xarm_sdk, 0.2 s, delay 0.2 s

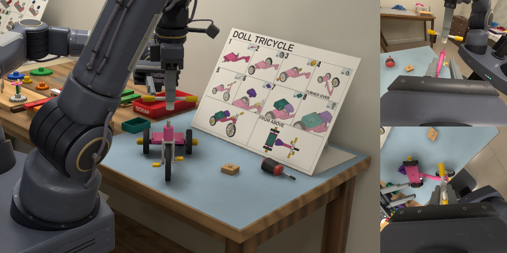R 393 -113 205, 1 1 -100, -68 -73 -2, 17. L 458 -21 169, -58 -78 -26, -81 58 8, 30. Base. Camera -520 -1000 618, 69 63 -36, 68 -73 3
right.set_servo_cartesian([392.9, -113.1, 204.6, -179.1, 0.1, -43.1])
right.set_gripper_position(128)
left.set_servo_cartesian([457.6, -20.9, 169.0, 162.9, -74.5, -109.0])
left.set_gripper_position(232)
base.move(0.0, 0.0, 0.0)

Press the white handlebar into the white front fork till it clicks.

right.set_servo_cartesian([387.6, -114.2, 187.3, -180.2, -0.3, -44.6])
right.set_gripper_position(60)
left.set_servo_cartesian([457.2, -21.0, 168.7, 162.7, -74.5, -109.0])
